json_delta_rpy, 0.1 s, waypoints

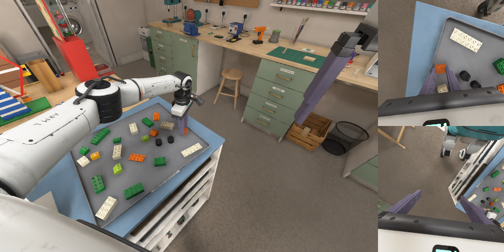R 410 -163 1188, 0 0 -100, 0 100 0, 128. L 624 229 830, 0 0 -100, -100 5 0, 30. Base. Head 20 45. Camera 146 28 1368, 66 24 -71, 34 -94 0

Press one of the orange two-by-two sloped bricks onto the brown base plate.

{"right": {"position": {"x": 0.2, "y": 0.1, "z": -0.1}}, "left": {"position": {"x": -0.2, "y": -0.1, "z": 16.9}, "rotation": {"roll": 0.2, "pitch": 0.0, "yaw": -0.1}, "grip": 0.00}, "base": {"forward": -0.2, "left": 0.0, "turn_left": 0.0}, "head": {"pan": -0.1, "tilt": 0.0}}
